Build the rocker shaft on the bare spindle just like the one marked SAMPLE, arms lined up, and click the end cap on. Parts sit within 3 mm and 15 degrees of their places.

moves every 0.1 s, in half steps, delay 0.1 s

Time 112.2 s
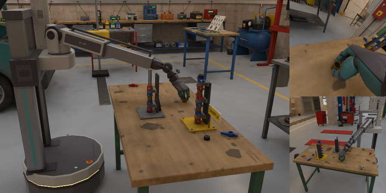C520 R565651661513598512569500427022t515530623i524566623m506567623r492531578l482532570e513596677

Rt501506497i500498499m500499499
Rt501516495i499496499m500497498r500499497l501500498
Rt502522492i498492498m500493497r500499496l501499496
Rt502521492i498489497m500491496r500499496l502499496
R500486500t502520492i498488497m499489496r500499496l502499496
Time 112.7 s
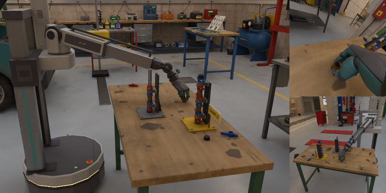C520 R565651661513598512569500427019t515532622i524565623m506566623r492530575l483531567e513596677

R500462500r500499496l501499496
R492442497500502500500r500499496l501499496
R478428488500504500500t502520492r500499496l501499496
R459422476500506500500r500499496
R438416462500508500500r500499496l500500498
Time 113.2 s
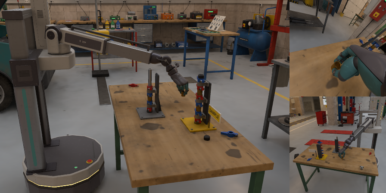C520 R562638659513598512567500426018t515532622i523565623m505566622r492529570l484530561e511586676

R424410453500508500500r500499496
R423406451500508500500
R423406451500508503500r500500497l500501499
R423406451500508503500
R423408451500506500500
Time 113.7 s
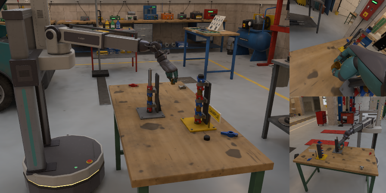C520 R542614647514598511562500421018t515532622i523565623m505566622r492528566l483530558e493565669

R423408449500506500500r499501498l501501499
R423410446499506501500
R420414443500506503500
R419420441501508501500
R415426434500510500500
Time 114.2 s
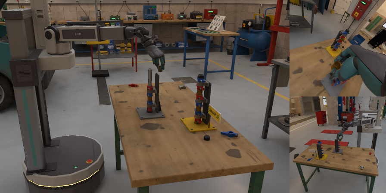C520 R520590633515598510557500418018t515532622i523565623m505566622r492529565l483531556e473545659

R412438428499512501500
R413456426499514501500
R422474430500514503500
R439490442500512503500
R462498462499510501500
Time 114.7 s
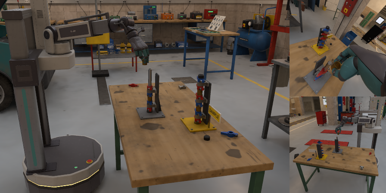C520 R498578615516598509547500412018t515532622i523565623m505566622r492529565l483531556e454533647

R484500482t501520493i499488497r500500498l500500501
hold
hold
hold
hold
R524504505501500499500
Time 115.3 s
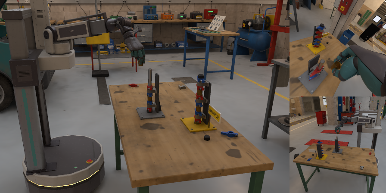C520 R494578611516598507544500410018t514532622i524564623m505566623r492529564l483531556e451533644

R546506509503500494500
R556510511503500494500
R553514514503500494500
R538520512
R520522506
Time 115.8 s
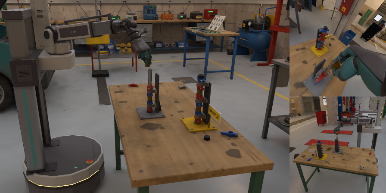C520 R505580613519598510544500410018t514532622i524564623m505566623r492529564l483531556e459535644

R508524503
R503524503
R501526501500500497500
R503532500502500496500
R500540500506500486500
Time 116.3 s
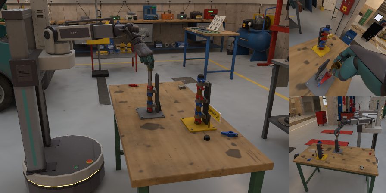C520 R507587614520597510544500410018t514532622i524564623m505566623r492529564l483531556e460541645

R499548499511500479500t503521492
R497552497511500479500
R497552497508502482500
R500556500505500487500
R501556499502500496500
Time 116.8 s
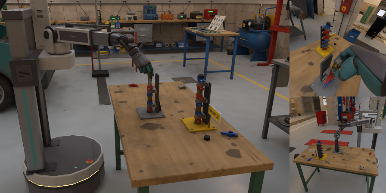C520 R507599614535592517544500410018t515531622i524564623m505565622r492529564l483531556e454554643

R503546500
R503530500
R501516501
hold
hold
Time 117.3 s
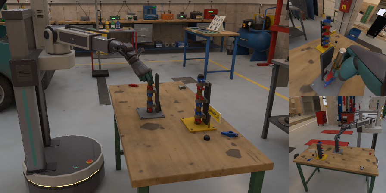C520 R507609614537591518544500410018t515531622i524564623m505565622r492529564l483531556e453562642

R503504500t502516494i498491498m501493498
Rt500506498i499497499m500498499r500500499
Rt499500500i500501500m500501500r500499500l499500500
Rt499500500r499500500l499500500
Rt500499500i500501500m500501500r500501500l501500500
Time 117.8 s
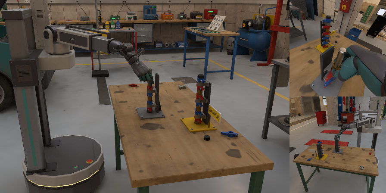C520 R507609614537591518544500410021t515530622i525565623m505566622r492528564l482531556e453562642

Ri500501500m500501500r500501500l501500500
Rt500498500i500503500m500503500
Rt500493499i500506500m500506500r500500503l500500502
Rt500494499i499504500r500499506l500500508
Rt500497500i499503500m501503501r499501509l500500510
R501496501m501500501l500500505
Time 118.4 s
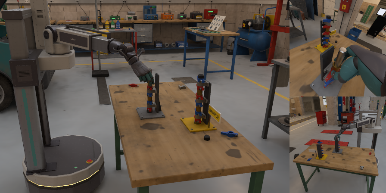C520 R507609614537591518544500410033t515523622i524570623m505572622r492529568l482531559e453563642

R501482501t500501500r500502505l500500505
R500468500r500501503l500500504
R493462498r500501503
R482464495l500501502
R460468486l500501502
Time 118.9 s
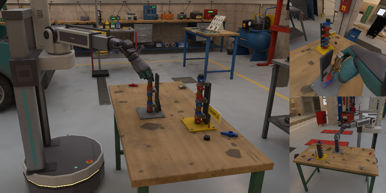C520 R506603614537591518544500410033t515523622i524572623m506572623r491531577l482531568e452558642

R444472481
R447480492500506500500l500501502
R458492511500512503500
R474508543498524507500
R487520574498534510500
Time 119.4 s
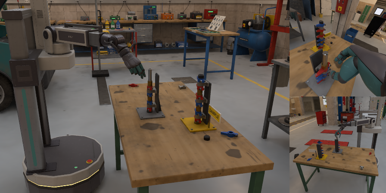C520 R494597612537591516540500408033t515524622i524572623m506572623r491531578l482532570e441553643

R490528601498542510500
R489534616498546510500
R489536621498544510500
R489538621500540511500
R486538621501536510500
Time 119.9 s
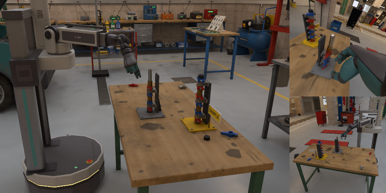C520 R490604637533594501504500400033t515524622i524572623m506572623r491531578l482532570e446557673

R486540621502534509500
R488540620502530509500
R488540620502528509500
R486540621504526507500
R485540620504522507500
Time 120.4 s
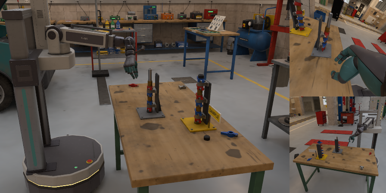C520 R485614668526596492474499403033t515524622i524572623m506572623r491531578l482532570e452564702

R485542620504520507500
R485542617504520504500
R484542621504520504500
R482540620504518507500
R482540617505518506500
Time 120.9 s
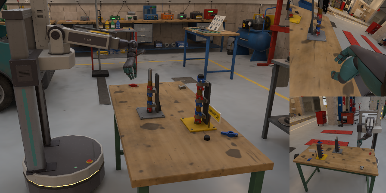C520 R481625699522597489455500410033t515524622i524572623m506572623r491531578l482532570e455572727

R484542618504518504500
R481542618504518504500
R479542617505518506500
R481538612505516506500
R481536607504516504500
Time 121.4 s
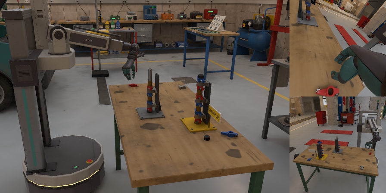C520 R475635730517598487441500419033t515524622i524572623m506572623r491531578l482532570e458581752

R485530587504514504500
R489522565506512503500
R496512534
R500504511
R501500501501500501500
